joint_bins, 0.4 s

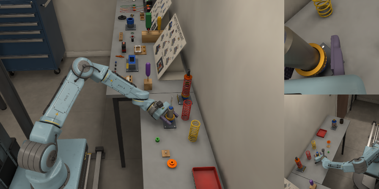R joints -74 66 -54 99 -56 37 -61, 604 238 50, 72 -60 -34, -64 -77 0, 56. Torso joints 488. Camera 461 -516 918, 1 74 -67, 100 -2 -1

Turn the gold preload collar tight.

121 126 133 125 130 143 121 194 128
